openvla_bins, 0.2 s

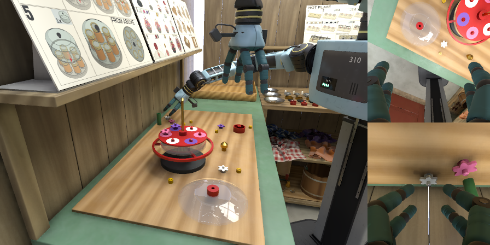R -74 -67 1186, -65 65 38, -19 35 -92, 40, tips 19 -28 131, 19 28 131, -19 28 131, -19 -28 131. L 148 -99 562, 1 93 36, -24 -35 91, 112, tips 19 66 131, 19 -66 131, -19 -66 131, -19 66 131. Base. Camera 427, -1 -93 -36

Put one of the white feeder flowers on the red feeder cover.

128 128 128 128 128 128 93 128 128 128 128 128 128 128 128 128 128 128 128 128 128 128 128 128 128 255 128 128 128 128 128 128 128 128 128 128 128 128 128 128 128
